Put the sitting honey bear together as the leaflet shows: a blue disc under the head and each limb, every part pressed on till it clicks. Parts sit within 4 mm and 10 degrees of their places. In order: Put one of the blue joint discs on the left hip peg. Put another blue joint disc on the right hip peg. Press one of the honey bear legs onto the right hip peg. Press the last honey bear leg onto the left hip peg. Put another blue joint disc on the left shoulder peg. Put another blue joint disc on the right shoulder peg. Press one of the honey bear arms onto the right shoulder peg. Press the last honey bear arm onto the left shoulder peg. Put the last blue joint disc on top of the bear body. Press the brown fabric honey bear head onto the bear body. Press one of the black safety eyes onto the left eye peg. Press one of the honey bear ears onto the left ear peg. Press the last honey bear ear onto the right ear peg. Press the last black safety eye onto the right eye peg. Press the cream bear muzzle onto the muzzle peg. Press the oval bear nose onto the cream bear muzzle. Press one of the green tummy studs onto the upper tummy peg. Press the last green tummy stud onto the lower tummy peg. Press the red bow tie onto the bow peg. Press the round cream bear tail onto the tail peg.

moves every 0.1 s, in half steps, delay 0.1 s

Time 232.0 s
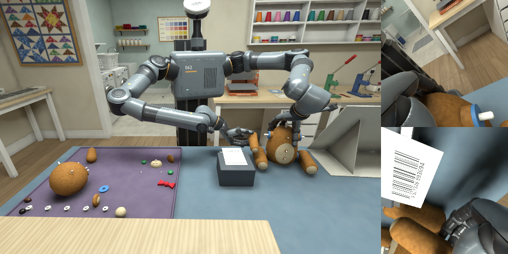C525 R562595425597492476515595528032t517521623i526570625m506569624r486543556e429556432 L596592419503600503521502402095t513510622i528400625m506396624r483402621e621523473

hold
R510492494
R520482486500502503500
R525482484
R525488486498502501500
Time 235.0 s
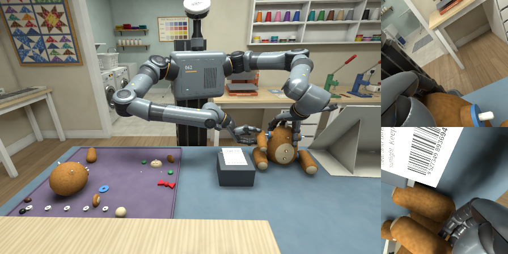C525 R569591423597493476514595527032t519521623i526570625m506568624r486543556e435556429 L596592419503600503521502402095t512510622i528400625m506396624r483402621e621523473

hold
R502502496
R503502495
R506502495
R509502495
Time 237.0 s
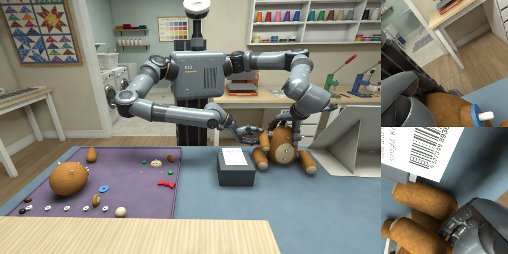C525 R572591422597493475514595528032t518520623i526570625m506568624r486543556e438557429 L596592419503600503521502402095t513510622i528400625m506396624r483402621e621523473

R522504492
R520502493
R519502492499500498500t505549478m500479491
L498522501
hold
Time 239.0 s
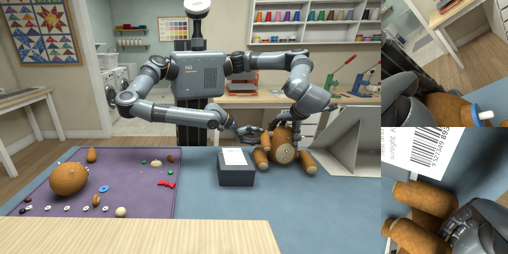C525 R572591422596492475516595528031t517521623i526569624m506568624r486543556e438558429 L596592419503600503521502402095t514510623i528400625m506396624r483402622e621523473

hold
Rt503528492i499486496m500486495
Rt500503500i500499500m500499500
Rt500499500i500501500m500501500
Rt500499500i500502500m500502500
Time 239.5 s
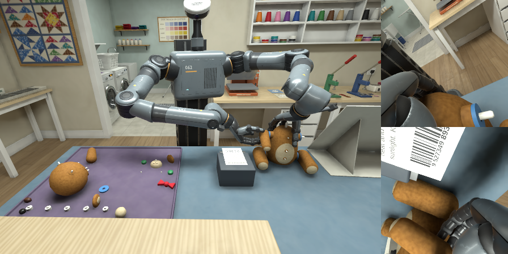C525 R572591422596492475515595528032t517520624i526570625m506569625r486543556e438558429 L596592419503600503521502402095t514510623i528400625m506396624r483402622e621523473

Rt500499500i500502500m500502500
Rt500499500i500502500m500502500
Rt500494499i501507500m500508500r500499503
Rt500493500i501509500m500510500r500498506
Rt500495500i501506500m500507500r500498507
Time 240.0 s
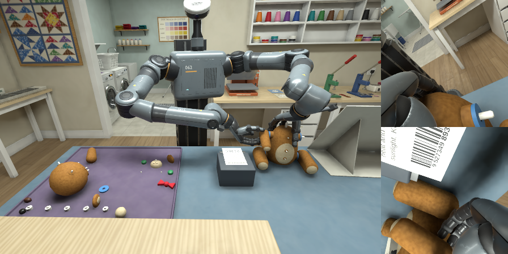C525 R572591422596492475516595528040t517517624i526574625m506573625r486543557e438558429 L596592419503600503521502402095t514509623i528400625m506396624r483402622e621523473

Rt500499500r500499506
Rr500499504
Rt500501500r500500503
R488502502r500500502
R461506507
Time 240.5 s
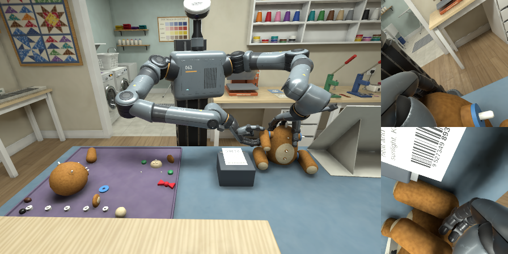C525 R572591422596492475516595528051t517513623i527580625m506580625r487540565e438558429 L596592419503600503521502402095t514509623i528400625m506396624r483402622e621523473

R430502507500498506500
R402492505498494513500
R387484496496490520500 L500512503500496500500
R383480486492488525500 L498498504500488500500
R384476478492486528500 L498490504499472498500
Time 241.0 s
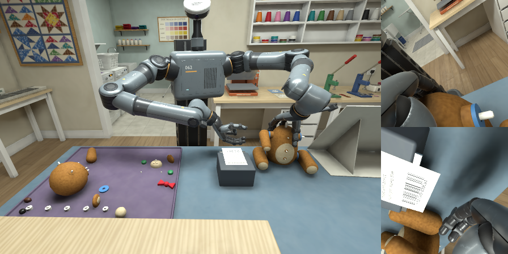C525 R551590424598500479506596527051t517513623i527580625m506580625r487540567e419548434 L596592419503600503522502403095t513509623i528400625m506396624r483402622e621523473

R383478476493486529500 L501488504499452498500
R381478478491486529500 L502488506500438500500
R381480478491486529500 L500490506500434500500e520486533
R381480475492486531500 L500492506498434501500
R381482475492486531500 L500494506498434501500
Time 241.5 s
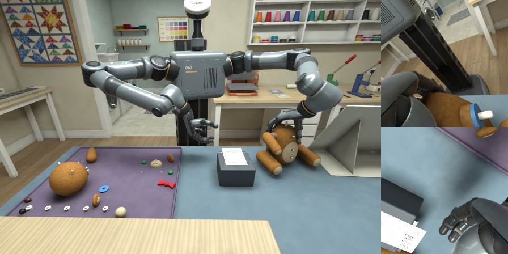C525 R518585418596526490476595518051t517513623i527580625m506580625r487540567e400529450 L596590420503600504563502423095t513509623i529399625m506395625r483401622e625521479

R383484476492484531500 L498496504498434501500
R381484478493484532500 L497494505498434501500
R380486479493486532500 L497494505498434501500e521482556
R381488483492486531500 L497496505498434501500
R379488487490486532500 L495494504497434500500
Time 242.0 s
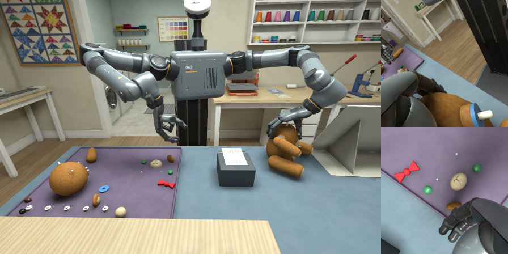C525 R485582412585553499447585506051t517513623i527580625m506580625r487540567e393512467 L596590421500600505597502476095t513509623i529399625m506395625r483401622e632518492

R379488490492484533500 L495494504497434500500
R379490493493484535500 L494494502498434501500t507443498m500520500
R378494496491486536500 L494496502498434501500e505478556
R378496499490484535500e505470549 L496498501497434500500
R379500503490484535500 L494496500497434500500
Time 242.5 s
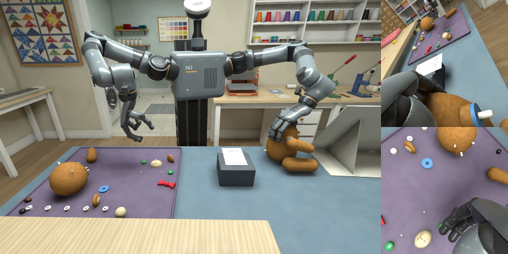C525 R452580410564577505424564491051t517513623i527580625m506580625r487540567e393500482 L595590422497600504592501538095t514509623i529399625m506395625r483401622e635514508

R382502509491484536500 L493494501499434498500
R385506513491484536500 L494494500499436498500
R388510514491486536500 L493496498497438500500
R392516515491486536500 L493496498497440500500
R396524517490484537500 L493496498497440500500
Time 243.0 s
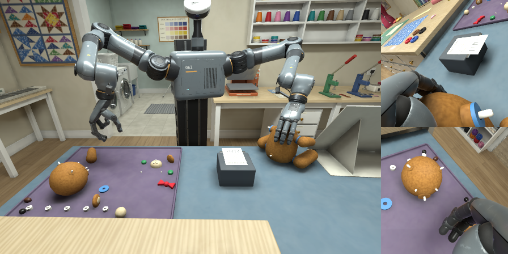C525 R419582413535593506410535474051t517513623i527580625m506580625r487540567e396492494 L593590421496600502552500585095t515508623i529399625m506395625r483402622e635510520

R403540519490484537500 L493498498497440500500
R413550518490484537500e504496499 L492502496497442500500t504443498i497533502
R441554514492488528500 L493508495497456500500
R471548506495492515500 L496512495497472500500
R490528501 L499510498500486500500
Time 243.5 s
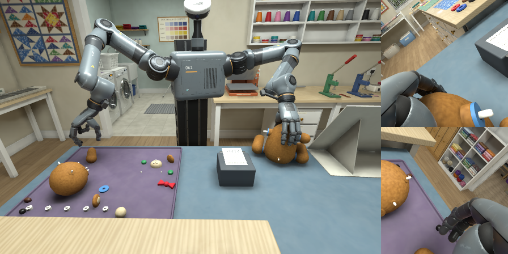C525 R394593418504600501409504459051t517513623i527580625m506580625r487540567e398489496 L592591420496600498502502600095t515508623i529399625m506395625r483401622e636514521

R500510500500500503500 L501508502
hold
hold
hold
hold
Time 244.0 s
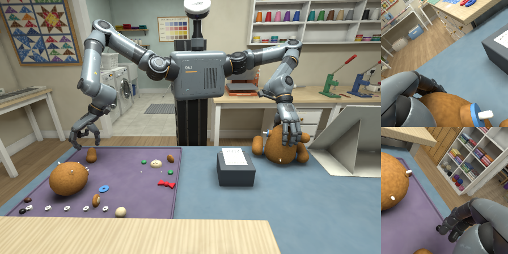C525 R392597418500600500409500458051t517513623i527580625m506580625r487540567e398491494 L592592420496600498495502600095t513508623i529399625m506395624r483401621e636514520

R500498500
hold
hold
R498504501
R497524503t500495500i500505500m500505500
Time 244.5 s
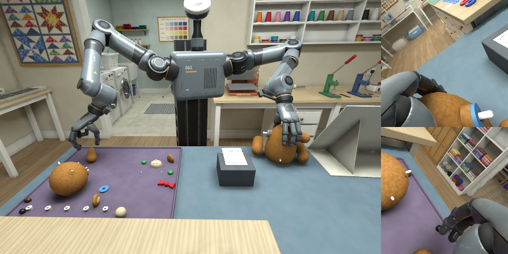C525 R392597418501600500409500458051t517513623i527580625m506580625r487540567e398490494 L592592420496600498495502600095t513508623i529399625m506395624r483401621e636514520

R494544502500498503500
R494554500t500496500
R497554500
R500542500
R501526502500500500500
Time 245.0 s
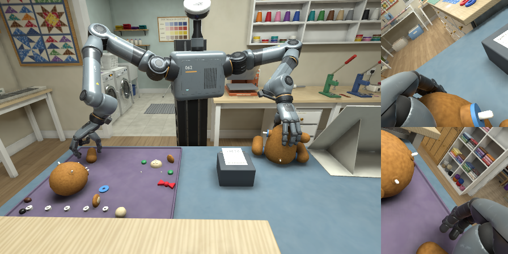C525 R391608419500600500410500457060t517509623i527585625m506585625r487540567e395495488 L592592420496600498495502600095t513508623i529399625m506395624r483401621e636514520

R501510502
hold
hold
hold
R500498497t500504500i500497500m500497500
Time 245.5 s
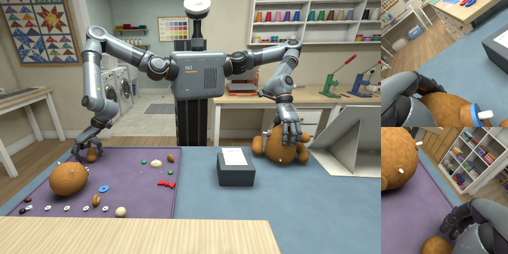C525 R391612419500600500410500457060t517509623i527585625m506585625r487540567e394497486 L592592420496600498495502600095t513508623i529399625m506395624r483401621e636514520

R502498496t500506500i500495500m500495500
Rt500506500m500495500
Rt500505500i500495500m500495500
Rt500504500i500495500m500494500
Rt500504500i500495500m500494500
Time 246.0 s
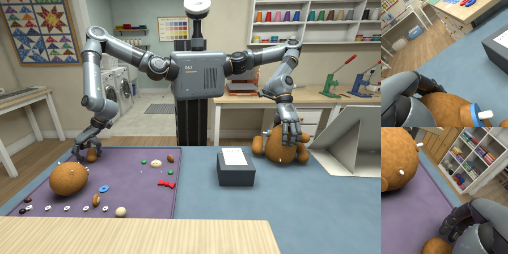C525 R391611418500600500410500457049t517515624i527580625m506580625r487540567e394497485 L592592420496600498495502600095t513508623i529399625m506395624r483401621e636514520

Rt500504500i500495500m500494500 Lt507444498
Rt500504500i500495500m500494500
Rt500504500i500495500m500494500
Rt500499500i499495500m500499500
Rt501517496i499492498m500492497r500500499
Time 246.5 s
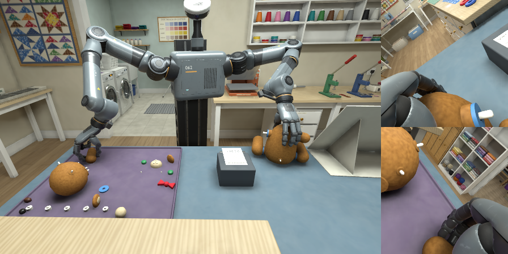C525 R391611418500600500410500457037t517519624i526573625m506571625r487540567e394497485 L592592420496600498495502600095t514508623i529399625m506395624r483401621e636514520

Rt503536488i499484495m500484493r500500497
Rt506549478i498477492m500477489
Rt506546480r500500497
Rt507547479i498475492m500476489r500500497
Rr500500497
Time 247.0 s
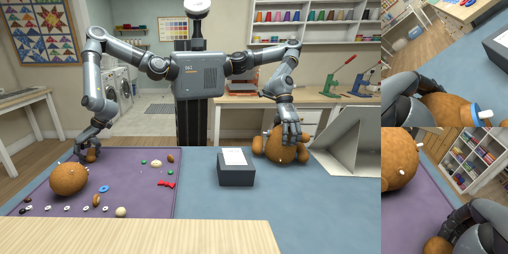C525 R391611418500600500410500457032t516522623i526571624m506570624r487540564e394497485 L592592420496600498496502600095t514508623i529399625m506395624r483401621e636514520

Rr500500497
hold
R502494499r500501497
R504470499
R512444495499500496500
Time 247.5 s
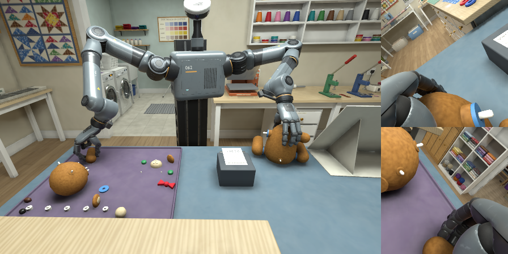C525 R391611418500600500410500457032t516522623i526571625m506570624r487541559e394497486 L592592420496600498495502600095t514508623i529399625m506395624r483401621e636514520

R540426485498504486500r500501498
R570424472498506476500e507486533
R591438462499506472500
R603454457498506470500
R611468458498506470500 Lt505444498
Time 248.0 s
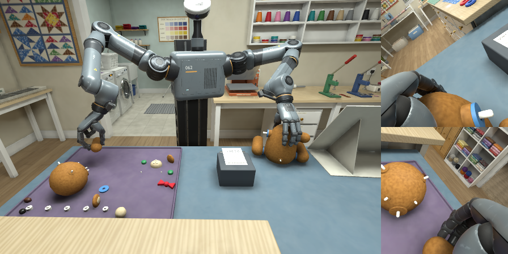C525 R405593413515599498409513461032t516522623i526571625m506570624r486542556e396492493 L592592420496600498495502600095t514508623i529399625m506395624r483401621e636514520

R615474460498506470500
R619478464498506470500
R620482469498506470500
R621488473498506470500
R621490479495508470500
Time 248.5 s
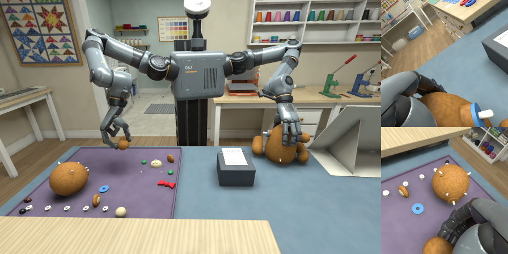C525 R438586402541591494414537466032t516522623i526571625m506570624r486542556e393501482 L592592420496600498495502600095t514508623i529399625m506395624r483401621e636514520

R622494486495508470500
R625496493497506469500
R625498502497506469500t509547478r500501500
R623500509497506469500e516538442
R622502517497506469500e522534442
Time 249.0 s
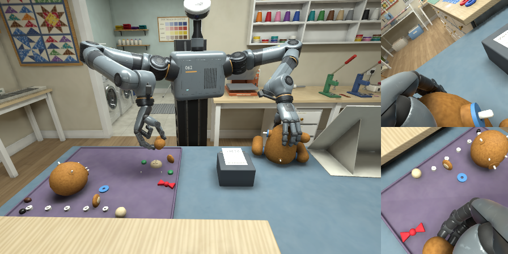C525 R473584398564575487425559470032t516522623i526571625m506570624r486542556e393513465 L592592420496600498495502600095t514508623i529399625m506395624r483401621e636514520

R621504526497508469500e523540444
R620506537497508469500 Lt504444498i497534501
R617508542497508469500
R615510549498508467500
R612512557497506469500
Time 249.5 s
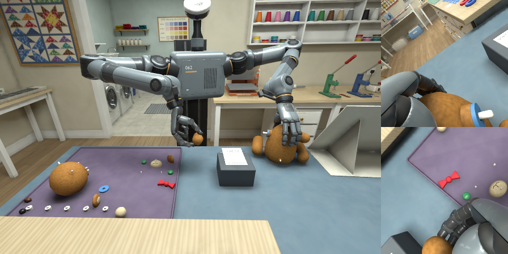C525 R507584406582553480443578472032t517522623i526571625m506570624r486543556e401525449 L592592420496600498495502600095t513508623i529399625m506395624r483401621e636514520

R608514563497506469500
R608514566497508469500
R608518568497508469500
R605520568497508469500
R605522565497508469500e594600484
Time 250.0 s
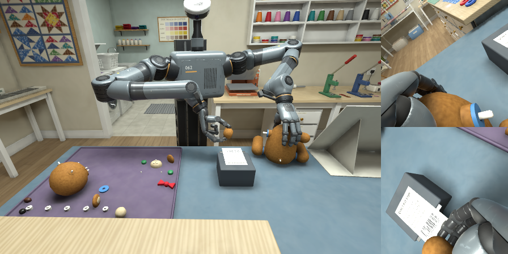C525 R538587422593525473468591473032t518522623i526571625m506570624r486543556e418546435 L592592420496600498495502600095t513508623i529399625m506395624r483401621e636514520

R603524557497508469500e594598499
R585524535498506476500e576578509
R561522516498504486500t506546479i498474491m500476490e554550512
R529514504
R507508499
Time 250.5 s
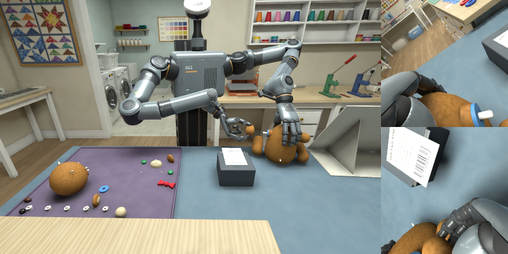C525 R563591434594501467489595472032t517522623i526571625m506570624r486543556e440568434 L592592420496600498495502600095t513508623i529399625m506395624r483401621e636514520

hold
hold
hold
hold
L501512502
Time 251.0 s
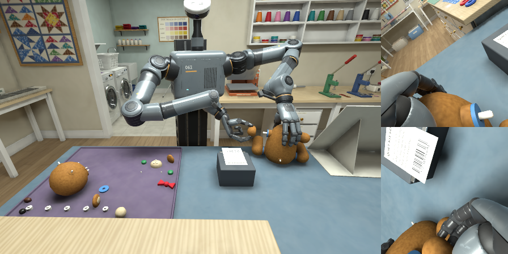C525 R564592434594501467489595471032t517522623i526571625m506570625r486543556e441569434 L592592420496600498495502600095t513508623i529399625m506395624r483401621e636514520

L501516502
L503520503
L503524503t506445498
Lt506443498i498532502r500507501
L504522502
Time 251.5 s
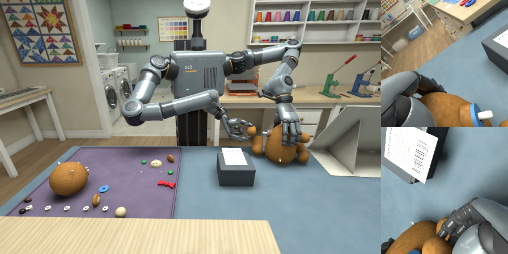C525 R564592434594501467489595471032t517522623i526571625m506570625r486543556e440569434 L591592420496600498496502600095t513508623i529399625m506395624r483401621e636514519

hold
hold
R505500496
R506498492 L504520502
R509498489
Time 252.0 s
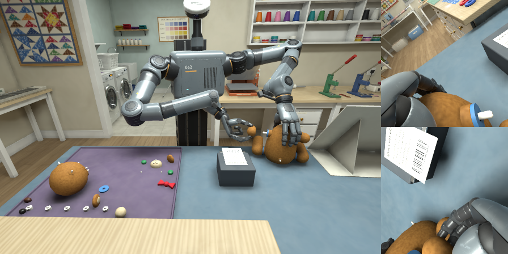C525 R564592434594501467489595471032t517522623i526571625m506570625r486543556e441569434 L591592420496600498496502600095t513508623i529399625m506395624r483401621e636514519

R511498488
R509498489
R509498489
R511498491
R511498491499498498500
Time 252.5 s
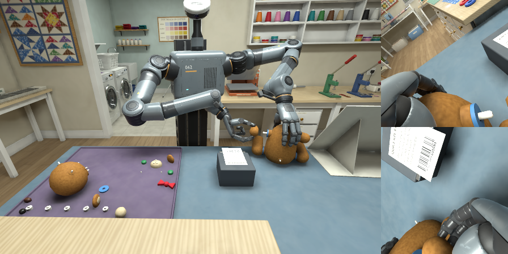C525 R566591432594501467489595471032t517522623i526571625m506570625r486543556e442568433 L591592420496600498496502600095t513508623i529399625m506395624r483401621e636514519

R508498491
R508498491498500501500
R511500491
R510502494t505547478
R509504495
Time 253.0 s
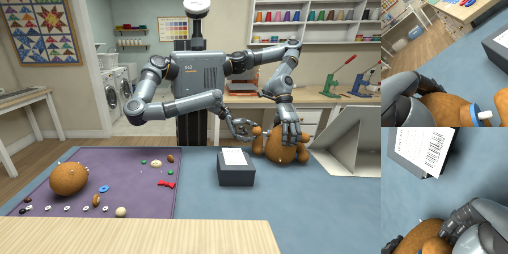C525 R568590430594500467489595470032t517522623i526571625m506570625r486543556e444568432 L591592420496600498496502600095t513508623i529399625m506395624r483401621e636514519

R507504496
R506504498
R506504498
R506504495
R506502495
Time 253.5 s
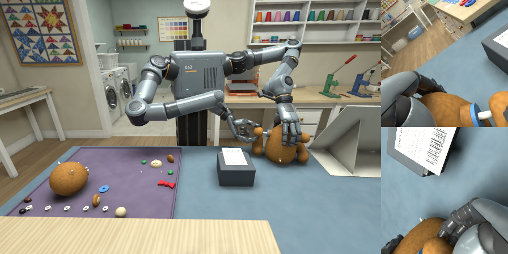C525 R570591430594500467489595470032t515522623i526571625m506570625r486543556e445568432 L591592420496600498496502600095t513508623i529399625m506395624r483401621e636514519

R507502496
R507502496
R507502496
R509500495
R510500494
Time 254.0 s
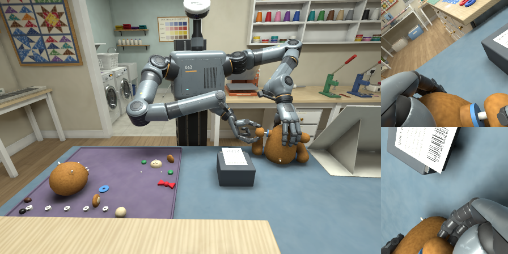C525 R571591429594500467489595470032t515522623i526571625m506570625r486543556e447568432 L591592420496600498496502600095t513508623i529399625m506395624r483401621e636514519

R510502494t508546479i498475491
R509502495
R509502495
R509502495
hold
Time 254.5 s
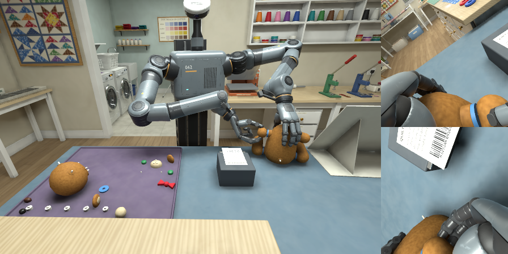C525 R573591428594500467489595470032t516522623i526571624m506570625r486543556e449568432 L591592420496600498496502600095t513508623i529399625m506395624r483401621e636514519

hold
hold
hold
R506502495497500500500
hold
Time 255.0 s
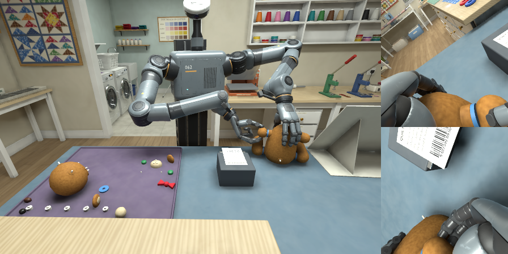C525 R573591428594501467489595470032t516521623i526571624m506570625r486543556e449568432 L591592420496600498495502600095t513508623i529399625m506395624r483401621e636514519

R505500496498500501500
R505500496497500503500
hold
R506502495497500500500
hold
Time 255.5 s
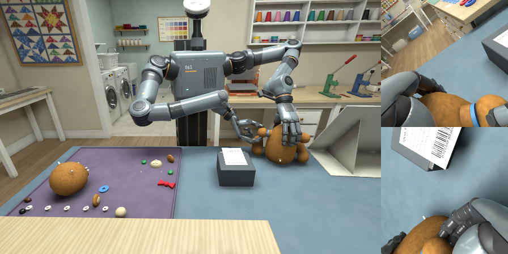C525 R573591428594501467488594468032t516521623i526571624m506570625r486543556e449568432 L591592420496600498495502600095t513508623i529399625m506395624r483401621e636514519

hold
hold
R515502493
R521502490
R522502489
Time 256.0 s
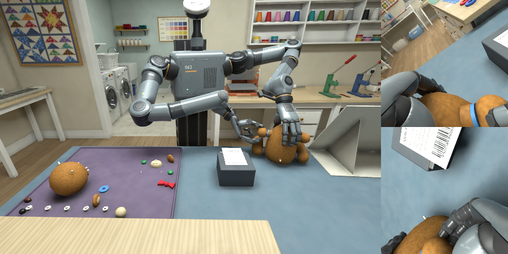C525 R573591428594501467488594467032t516521623i526570624m506569625r486543556e450568432 L592592420496600498495502600095t512508623i529399625m506395624r483401621e636514519

R523502491
R521500490 L500522503
hold
R517500489
hold
